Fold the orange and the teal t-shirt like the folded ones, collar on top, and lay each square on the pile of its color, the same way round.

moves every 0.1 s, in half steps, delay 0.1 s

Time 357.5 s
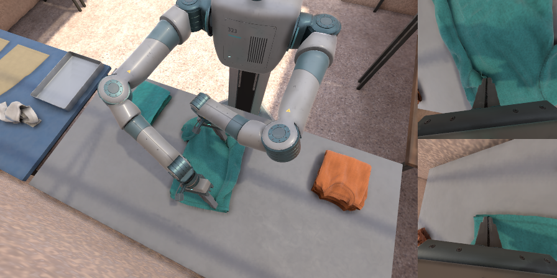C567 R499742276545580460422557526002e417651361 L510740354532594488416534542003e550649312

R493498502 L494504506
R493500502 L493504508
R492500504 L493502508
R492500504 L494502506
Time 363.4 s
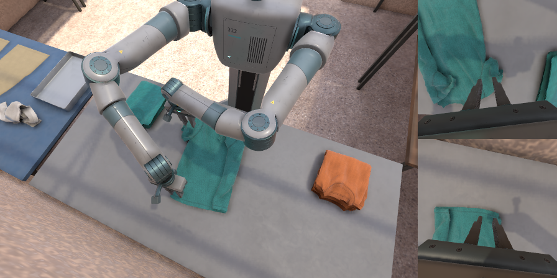C567 R459729287503599487405507531030e416629363 L470726367508600501405507532030e535647321

R453524520 L460530525
R453526520e475518517 L460534525
R463526517e484514511 L466534520499500502500
R473526512e489518507 L476534515e482520517
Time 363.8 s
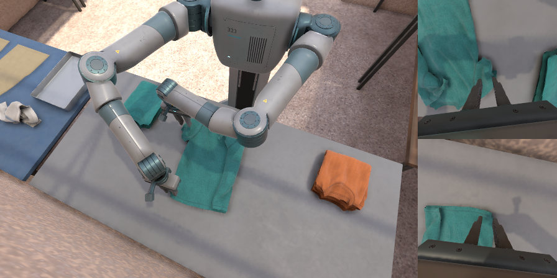C567 R452733290504599487405507532030e412631366 L463732371509600501405508532030e529651325

R482528509 L484534509e485518514
R487528506 L489534507
R491530503 L492534504
R495528503 L496534505
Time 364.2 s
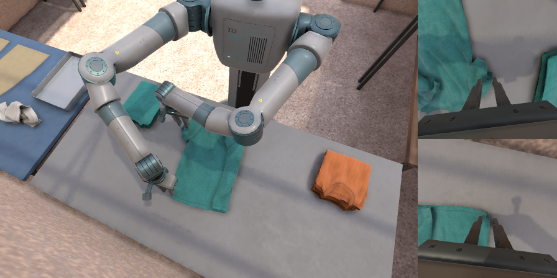C567 R449738291503599488405507531030e410633367 L461737372508600501405507532030e526654327

R497520501 L499524504
hold
hold
hold
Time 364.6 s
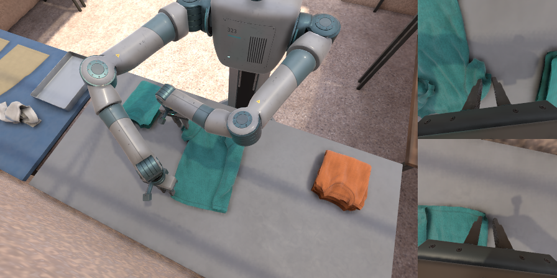C567 R448741291503599487405507531030e410635367 L460741372508600501405507532030e526656328

hold
R505504504 L502504501
R508510503 L502512501
R509516503 L502518501
R509518503 L502520501
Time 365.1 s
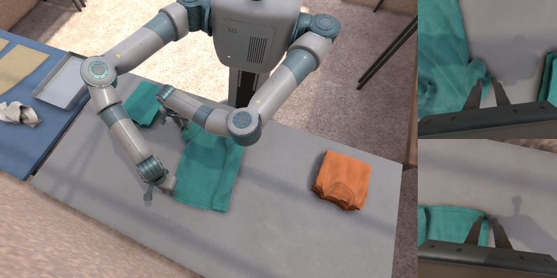C567 R449742291503599488405507531030e411636367 L460742372508600501405507532030e526657328

R505516504 L502518501
R503514503 L504514501
R502512501 L503512503
R504510501500500500495 L504510501500500500495
